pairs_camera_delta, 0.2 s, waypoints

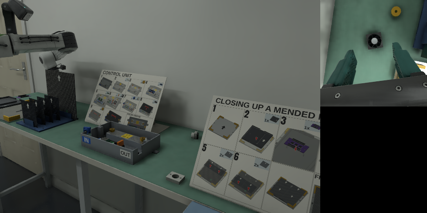R -600 -93 1490, 41 90 17, -21 28 -94, 66. Base. Camera 452, 1 -96 -29

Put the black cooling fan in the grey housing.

position x=+9 y=+11 z=+1 rotation rx=+0.0 ry=-0.1 rz=+0.1 | base forward=+0 left=+0 turn_left=+0.0
